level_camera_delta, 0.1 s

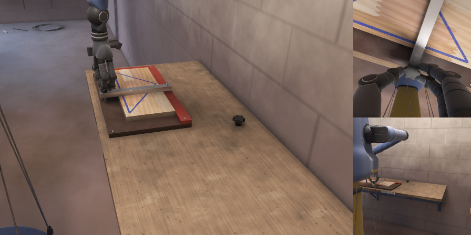R -269 568 1304, 0 100 -1, 54 -1 -84, 30, tips 0 -30 176, 15 24 177, -15 21 177. Base. Camera 1475, 1 48 88, 100 -2 0

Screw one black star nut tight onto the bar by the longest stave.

R503500501500546500485t500530488i500479492m500480493 B500500500
